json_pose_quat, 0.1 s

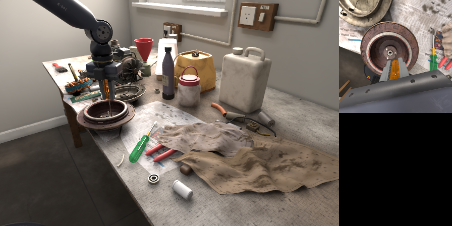R 584 10 125, 0 0 -100, 66 -75 0, 19. Base. Camera 348 -702 461, 50 71 -49, 82 -58 0
{"arm": {"position": [0.584, 0.010, 0.125], "rotation": [0.000, 0.935, 0.355, -0.001], "gripper": 0.019}, "base": [0.000, 0.000, 0.000]}

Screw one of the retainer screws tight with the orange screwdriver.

{"arm": {"position": [0.582, 0.011, 0.125], "rotation": [0.001, 0.814, 0.581, 0.001], "gripper": 0.000}}
